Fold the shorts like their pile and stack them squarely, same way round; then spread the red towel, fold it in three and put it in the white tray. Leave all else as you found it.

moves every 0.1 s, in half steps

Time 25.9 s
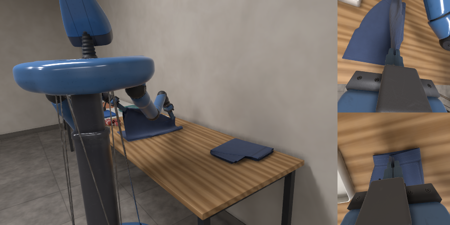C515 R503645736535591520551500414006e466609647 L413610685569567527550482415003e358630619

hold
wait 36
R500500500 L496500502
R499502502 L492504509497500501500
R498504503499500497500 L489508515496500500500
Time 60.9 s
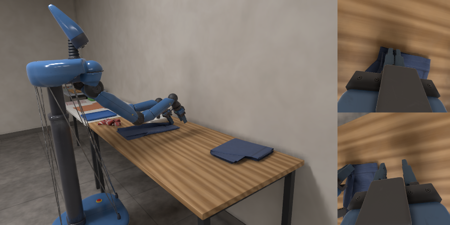C515 R524643705535588533551512415042e441615641 L501660751544588518551492415006e399611717

hold
R499500502 L501502503
R499500502
hold
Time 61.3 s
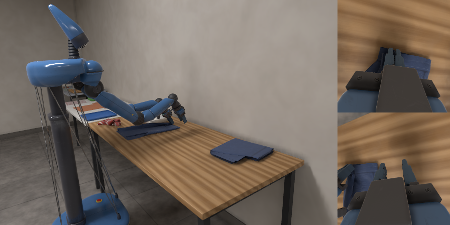C515 R524643705535588533551512415042e441615641 L501661751544588518551492415006e399611717

hold
R497504510500500500496 L494500506502500501513
R493510521 L490500513501500503529
R487516534 L488502516502500501500
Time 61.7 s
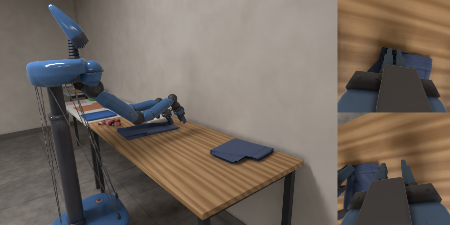C515 R523645708535588533551512415038e440615643 L500660753543588519552493415018e398611717

R482522543 L490502517502500501539
R481526545 L488500516
R482526543 L491498516
R484528537 L490500513
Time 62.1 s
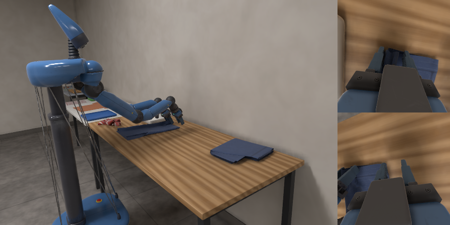C515 R519651718534588533551512415038e439613647 L498661757543588519552493415049e397612719

R486528533 L493500512
R489526528 L493500512
R490526522 L494500510500500500497
R492526514 L494502506
